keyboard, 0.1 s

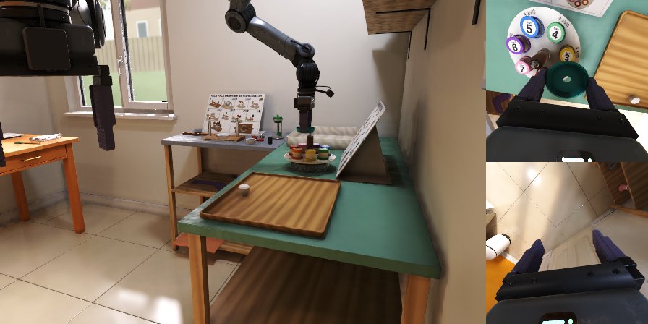R -205 68 340, 0 100 0, 76 0 65, 94. L 242 194 1244, 0 100 0, -36 0 -93, 76. Base. Camera 374, 0 26 97, 100 2 0

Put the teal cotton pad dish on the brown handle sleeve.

L> d7 r4 w15 q1 x10
